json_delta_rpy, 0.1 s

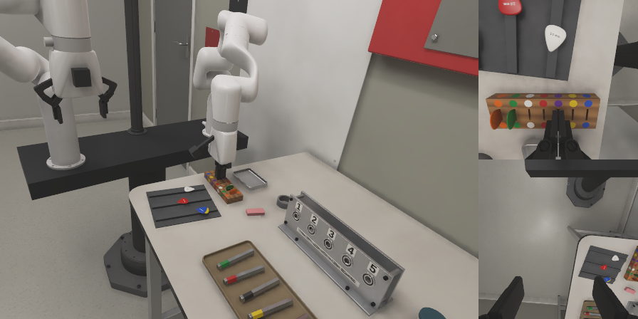R 427 -332 253, 0 0 -100, 0 100 0, 89. L 528 26 52, 0 0 -100, -99 13 0, 1. Camera 1190 -485 537, -66 59 -46, 61 78 11

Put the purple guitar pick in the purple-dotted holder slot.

{"left": {"position": {"x": -0.1, "y": 0.0, "z": -0.7}, "grip": 0.00}}
